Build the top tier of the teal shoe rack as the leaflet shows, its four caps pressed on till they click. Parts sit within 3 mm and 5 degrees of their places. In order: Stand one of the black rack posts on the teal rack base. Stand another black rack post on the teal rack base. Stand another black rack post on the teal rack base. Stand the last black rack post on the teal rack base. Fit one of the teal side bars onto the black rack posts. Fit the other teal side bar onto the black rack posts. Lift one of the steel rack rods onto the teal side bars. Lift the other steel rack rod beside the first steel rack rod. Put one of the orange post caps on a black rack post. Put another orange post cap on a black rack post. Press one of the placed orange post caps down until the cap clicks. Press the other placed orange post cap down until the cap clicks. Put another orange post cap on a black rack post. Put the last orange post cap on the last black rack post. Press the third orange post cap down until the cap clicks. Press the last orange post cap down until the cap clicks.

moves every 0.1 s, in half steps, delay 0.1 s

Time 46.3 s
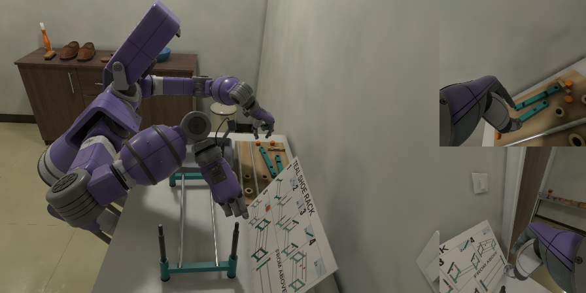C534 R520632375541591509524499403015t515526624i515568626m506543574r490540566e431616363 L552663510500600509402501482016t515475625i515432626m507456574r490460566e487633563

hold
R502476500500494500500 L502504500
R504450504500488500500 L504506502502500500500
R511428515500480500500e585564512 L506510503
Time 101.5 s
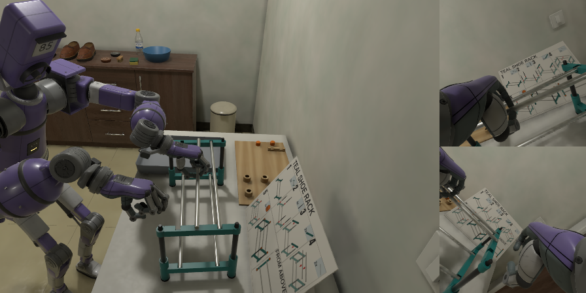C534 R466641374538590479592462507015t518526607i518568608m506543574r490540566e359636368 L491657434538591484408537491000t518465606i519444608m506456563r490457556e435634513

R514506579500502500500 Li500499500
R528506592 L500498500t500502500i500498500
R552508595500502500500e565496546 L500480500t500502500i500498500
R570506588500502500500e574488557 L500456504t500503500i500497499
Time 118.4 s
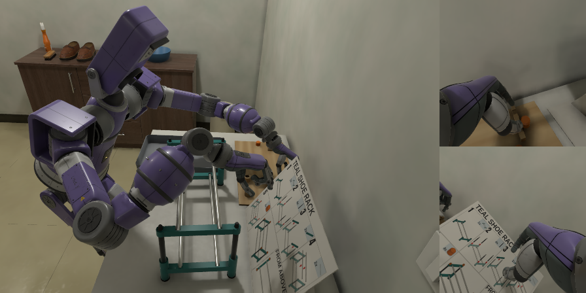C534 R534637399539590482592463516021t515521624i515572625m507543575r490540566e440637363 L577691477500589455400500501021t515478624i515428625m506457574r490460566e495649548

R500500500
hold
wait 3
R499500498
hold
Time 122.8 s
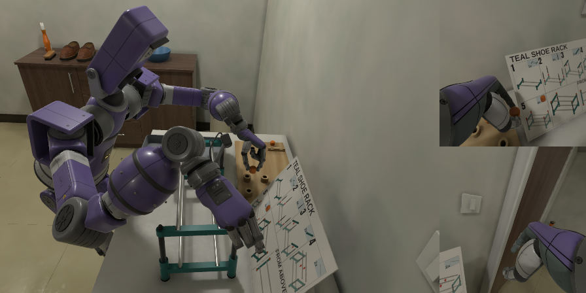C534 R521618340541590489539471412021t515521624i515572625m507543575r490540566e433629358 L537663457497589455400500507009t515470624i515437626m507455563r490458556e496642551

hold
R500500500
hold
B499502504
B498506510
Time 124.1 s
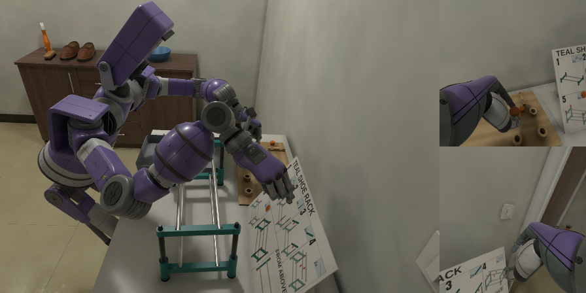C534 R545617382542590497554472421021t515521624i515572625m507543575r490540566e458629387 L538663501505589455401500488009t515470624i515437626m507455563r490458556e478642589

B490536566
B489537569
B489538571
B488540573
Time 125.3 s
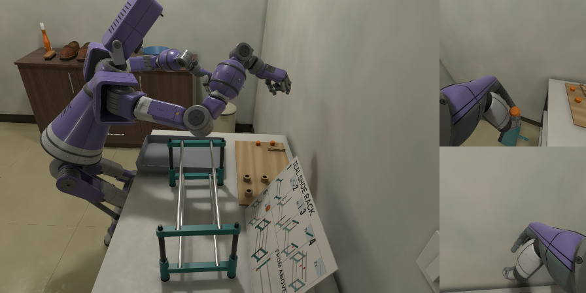C534 R565617524537591520588472462021t515521624i515572625m507543575r490540566e489629478 L495663621529589465423500437009t515470624i515437626m507455563r490458556e400642660

B493527550
B494524543
B495520536
B496516530
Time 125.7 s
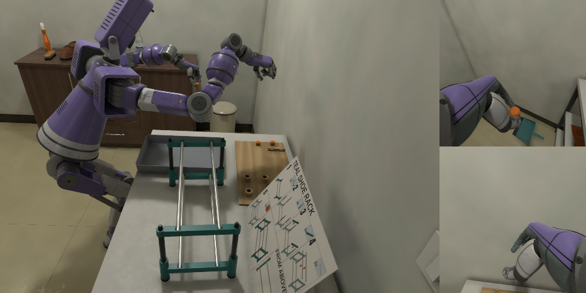C534 R556617561534590525593472475021t515521624i515572625m507543575r490540566e488629504 L474662646533589470433500426009t515470624i515437626m507455563r490458556e374642671

B497511521
B498507514
hold
hold
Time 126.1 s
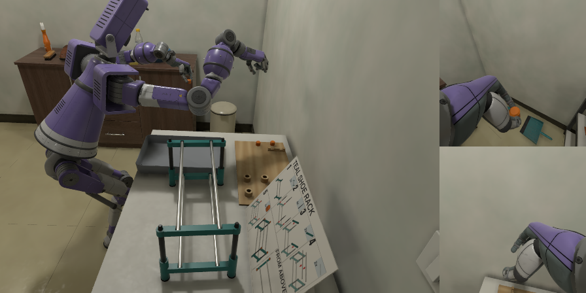C534 R551617577532590528594472482021t515521624i515572625m507543575r490540566e487629515 L463663656535589472438500422009t515470624i515437626m507455563r490458556e362642675

hold
hold
hold
R497500475502504501500 L498496496
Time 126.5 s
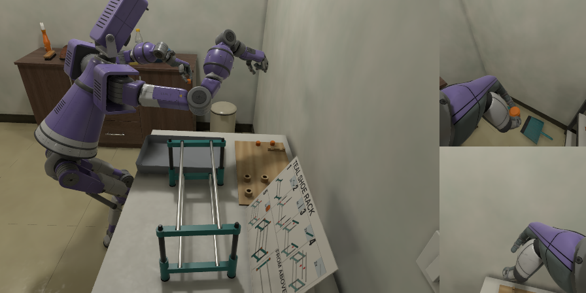C534 R551617577532590528594472482021t515521624i515572625m507543575r490540566e487629515 L463663656535589472438500422009t515470624i515437626m507455563r490458556e361642675

R498500448503508502500 L497494490
R510500419506514505500 L497488485
R528500410508518506500 L495486483
R563502430509520507500 L495482481500502500500
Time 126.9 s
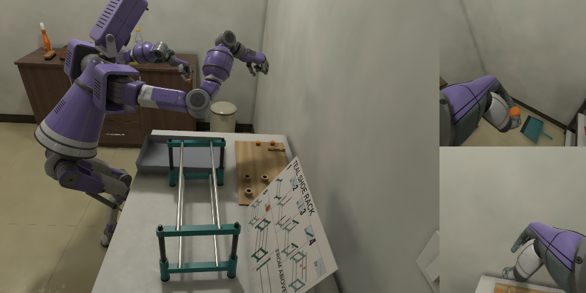C534 R552617566532590528593475474021t515521624i515572625m507543575r490540566e485630507 L462661654535589472438500422009t515470624i515437626m507455563r490458556e362641675

R590508464508520506500 L495482478
R591538491508520506500 L494480475
R575570498508522506500 L492478471497502500500
R543596501509520505500e499532507 L491474470
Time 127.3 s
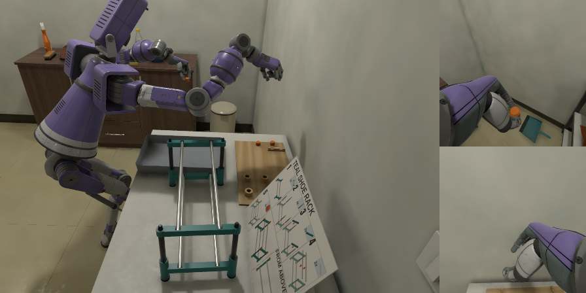C534 R567620558532590529591481462021t515521624i515572625m507543575r490540566e486628512 L461658650535589472437500422009t515470624i515437626m507455563r490458556e363640675

R517610501508518503500e494544488 L491474470
R503620500506518505500 L492474468
R500620500508518506500 L492474468500502500500
R500618503508518506500 L492476471
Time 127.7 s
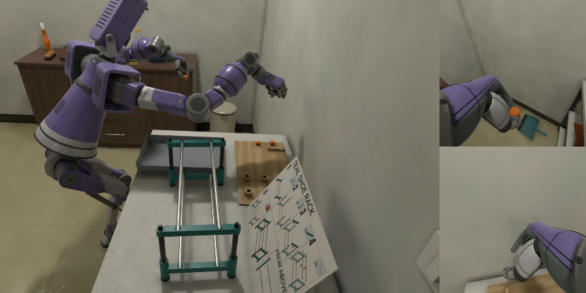C534 R572641558532590530585487449021t515521624i515572625m507543575r490540566e485636511 L459652644535589471437499422009t515470624i515437626m507455563r490458556e366638675

R500620503508516506500 L491476473
R500618500506516505500 L491480475
R500618500506518505500e486542502 L493482477499502502500
R500616500508518506500 L496484482
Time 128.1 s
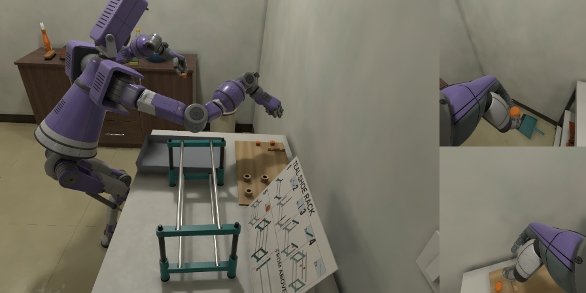C534 R572665558532590531579493439021t515521624i515572625m507543575r490540566e483647511 L457648638535589471436499423009t515470624i515437626m507455563r490458556e369636674

R500606500508516506500 L498488486t500491498i502510497r500499500
R500588500505512504500 L497490488
R499562502503508502500 L497494490
R500530500 L498496496
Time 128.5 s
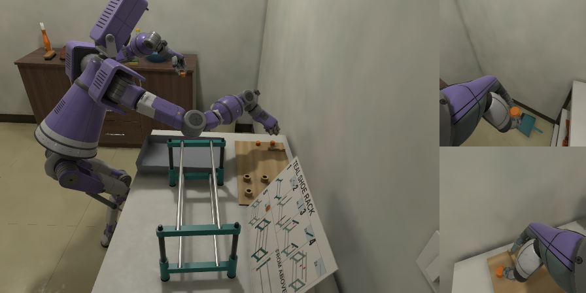C534 R572689558532589532571499430021t515521624i515572625m507543575r490540566e480655514 L456645635534589470436499423010t515471624i516437625m507455563r490457556e371635674

R498512499502502501500
R500500500
hold
R502504501
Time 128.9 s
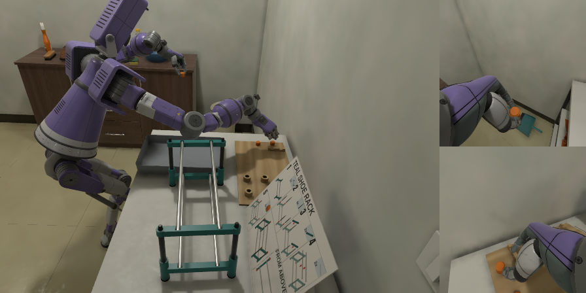C534 R572691558532589532570500429021t515521624i515572625m507543575r490540566e480656514 L456644634534589470436499423010t514471624i516437625m507455563r490457556e371634674

R507522508
R513542516 Lt502490497i501509497
R518550519
R518546516t500503500i500497500
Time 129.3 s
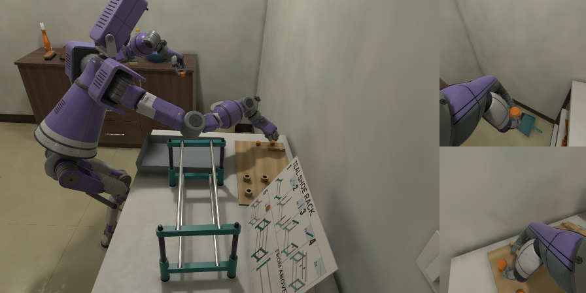C534 R573696560532589532570500429021t515521624i515572625m507543575r490540566e480657517 L456644634534589470436499423010t514471624i516437625m507455563r490457556e371634674

R511534511t500505500i500495500
R507520508i500495500
R505510504t500504500i500495500
Rt500504500i500495500
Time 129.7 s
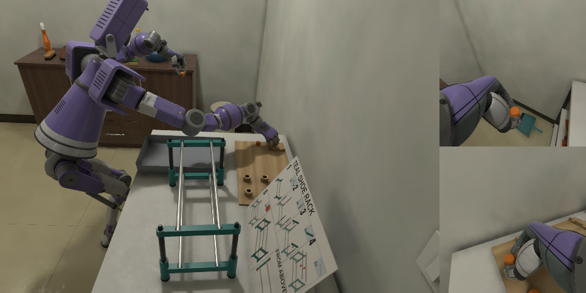C534 R576703563532589532570500429015t515525624i515568626m507543575r490540566e479658523 L456645634534589470436499423009t515470624i516437625m507455563r490457556e371634674

Ri500495500
Rt499504500i500494500
Rt500503499i500496499m500500499
Rt501507498i501493497m500500497r500500498
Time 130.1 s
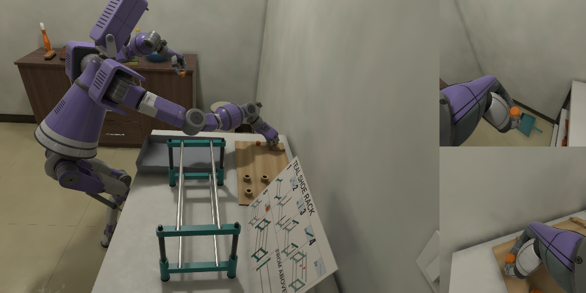C534 R576703563532589532570500429011t515528625i515564626m507543575r490540566e479658524 L456644634534589470436499423009t515470624i516437625m507455563r490457556e371634674

R500498500t501510497i501491496r500500497
R500478500i501491497m500500497r500500497 L500498500
R497452500t501510498m500500497r500500497 L500496500
R494422501500498500500m500500497r500500497e510476475 L500494500
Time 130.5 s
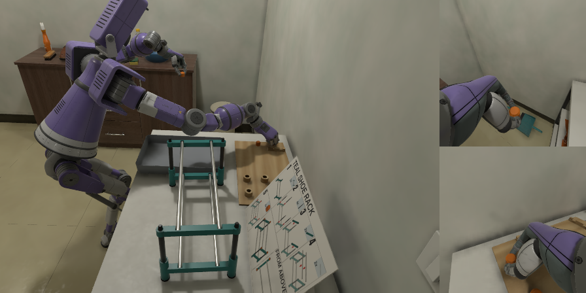C534 R576702563532589532570500429009t515529624i515563625m507543572r490540563e480658524 L456644634534589470436499423009t515470624i516437625m507455563r490457556e371634674

R490404503500496500500i502490498m500500497r500500497e512468472 L500492500
R488394503500492500500 L500490500
R485390506500492500500m500500497r500501497 L500490500
R483392505500492500500 L500490500498500499500
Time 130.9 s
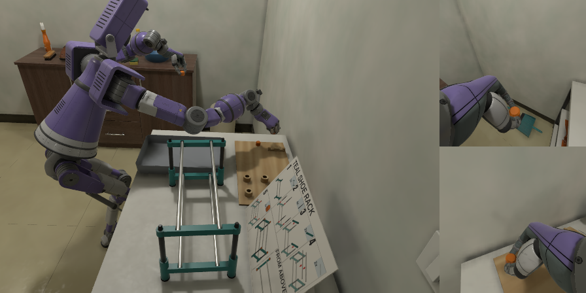C534 R575684563532589533572500431009t515529624i516563626m507544568r490540560e482652518 L456643634534589470436499423009t515470624i516437625m507455563r490457556e372634674

R483394505500492500500i501490497m500500497r500501498 L500490500
R485390503500490500500 L500490500
R486388504500490500500m500501497r500501498e513452500 L500490500
R485390506500492500500e513448506 L500490500
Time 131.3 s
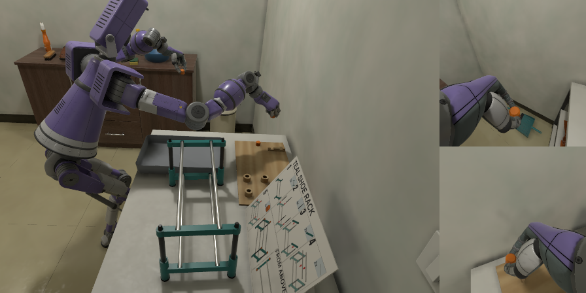C534 R571662564530589535576500435009t515529624i516563626m507544565r490541557e484645516 L456641634535589469436499423009t515470624i516437625m507455563r490457556e372633674

R483394505499492502500e511448509 L500492500
R483394505500492500500 L500494500
R486398504500492500500 L500494500
R489424504500494500500 L500496500
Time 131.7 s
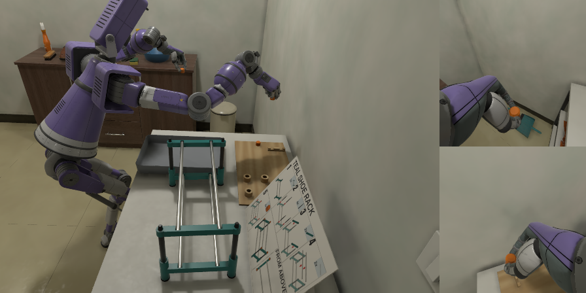C534 R568639565528589536580499440010t515529624i516563626m507545563r490542556e486635518 L456639634535589469436499423009t515470624i516437625m507455563r490457556e373632674

R493446502500496500500 L500496500
R497472500
hold
hold
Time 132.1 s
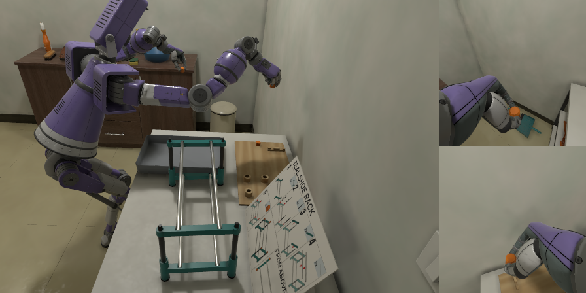C534 R566627566527589537582500442010t515529624i516563626m507545563r490542556e487628521 L456638634535589469436499423009t515470624i516437625m507455563r490457556e373631674

B500499499
B501498494
B501494485
B502489474
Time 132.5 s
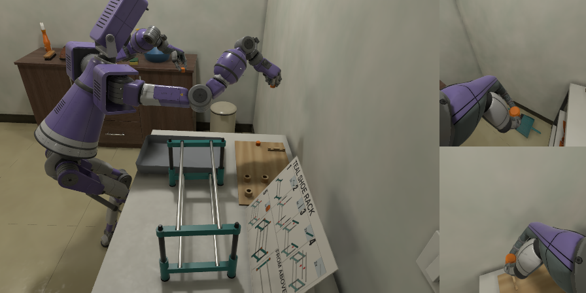C534 R567627562527589536581499441010t515529624i516563626m507545563r490542556e487628518 L458638632534589469434499425009t515470624i516437625m507455563r490457556e376631673

B503484463
R501502496502498501500 B504481452
B505477442
B505474434
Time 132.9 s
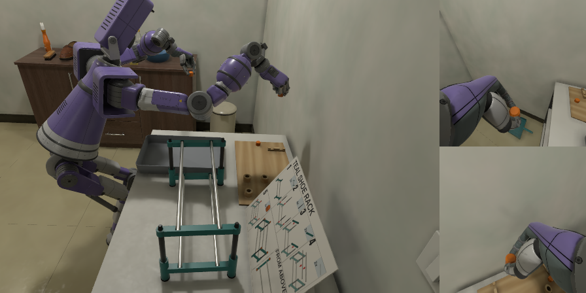C534 R573627531531589533573500432010t515529624i516563626m507545563r490542556e488629497 L474638614530589464425499434009t515470624i516437625m507455563r490457556e397631665

R501500498 B505471428
B506468422
B506466418
B506466418
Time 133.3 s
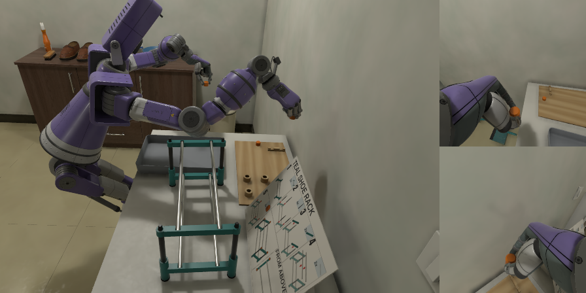C534 R573627477538589526557500417010t515529624i516563626m507545563r490542556e483629462 L495638580521589459413498452009t515470624i515437625m507455563r490457556e431631646

Lt502490498 B505466417
B505467417
B505467418
B506469422
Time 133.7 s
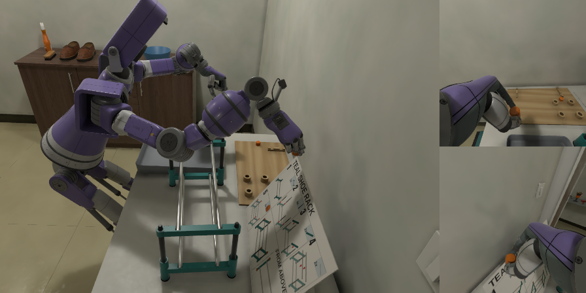C534 R562627426542589518538500408010t515529624i516563626m507545563r490542556e473629436 L507638544512589456404498471009t516470624i515437625m507455563r490457556e455631626

B505471429
B505474437
B504477444
B504482453
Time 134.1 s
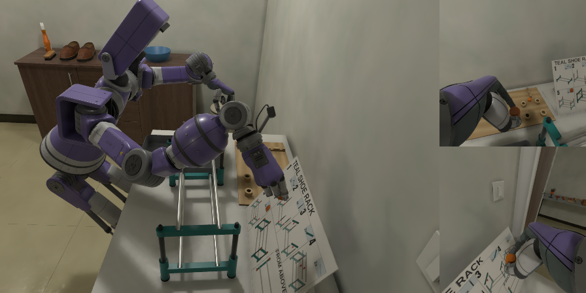C534 R540627377545589508518500402010t515529624i516563626m507545563r490542556e452629402 L512638504502589454400499492009t516470624i515437625m507455563r490457556e481631591

B503485462
B502490474
B501494485
hold
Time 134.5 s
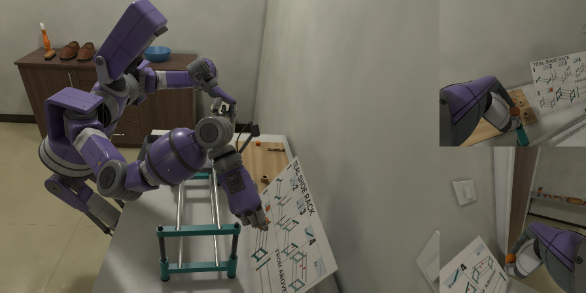C534 R529627361546589505509500400010t515529624i516563626m507545563r490542556e444629393 L511638489499589454400499500009t516470624i515437625m507455563r490457556e487631579

hold
hold
hold
hold
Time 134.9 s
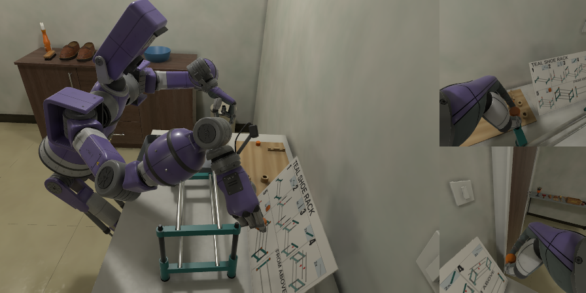C534 R529627361546589504509500400010t515529624i516563626m507545563r490542556e443629392 L511638489499589454400499500009t516470624i515437625m507455563r490457556e488631578

hold
hold
R493514516500492500500 L500488500500506500500
R484532532500480500500 L500480500500512500500
R474550550502470500500 L500488500500518500500
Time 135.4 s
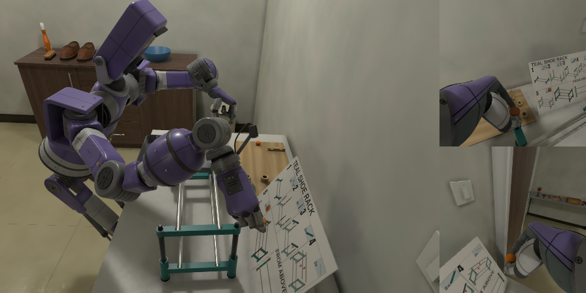C534 R528628362546589505511500401010t515529624i516563626m507545563r490542556e443629391 L511638488498589454400499502009t516470624i515437625m507455563r490457556e488631578

R470558561502464500500 L502510498500522500500
R469562566502462500500 L502536498498524500500
R469560566502462500500 L502554500498524500500
R475550554504468499500t502510497i501491497r499501500 L500552500500520500500
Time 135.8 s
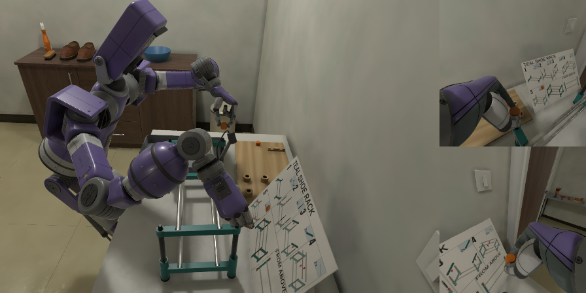C534 R522641375543589517536500407010t515529624i516563626m507545563r490542556e428643385 L511641488490588454402498518009t516470624i515437625m507455563r490457556e485636582

R482536541504476499500 L500538500500514500500
R490520522 L500520500
hold
R500500500500498502500
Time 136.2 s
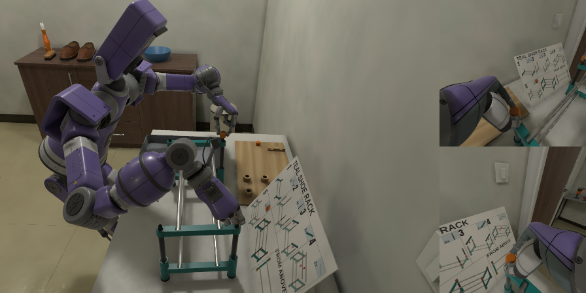C534 R519647382541588524549501413009t516529624i515563625m507545563r489543556e423646384 L511647488486588455404498527009t516470624i515437625m507455563r490457556e484639584

hold
hold
R500502500
R500504500502500502500 L500504500
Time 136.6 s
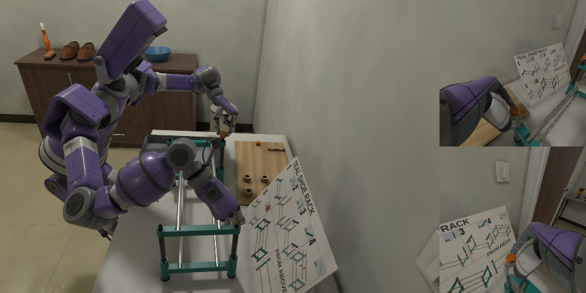C534 R518647382540588524549502413009t516529624i515563625m507545563r489543556e424645384 L511647488486588455404498526009t516470624i515437625m507455563r490457556e484639584

R502508498 L500506500500500502500
R502510498502500502500 L500510500
R500510498 L502510500
R500510500 L500510500
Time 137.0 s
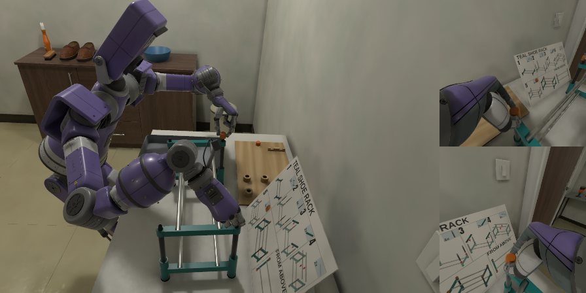C534 R519648382539588526549503413009t516529624i515563625m507545563r489543556e424646384 L511648488486588456404498526009t516470624i515437625m507455563r490457556e484639584

R500510500 L500508500
R500510500t500509498 L500508498
R500510500e493498497 L500510498
R500510500 L500510500
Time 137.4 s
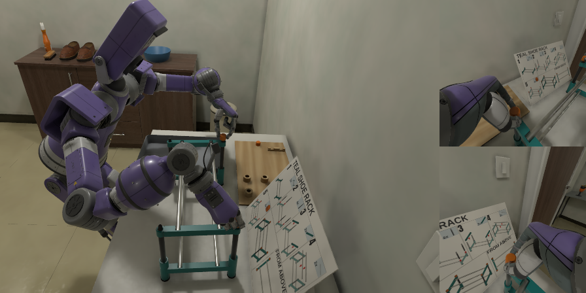C534 R519650382539588526549504413009t516529624i515563625m507545563r489543556e423647384 L511650488486588456404498526009t516470624i515437625m507455563r490457556e483640584

R500510500 L500510502
L500506500
hold
hold
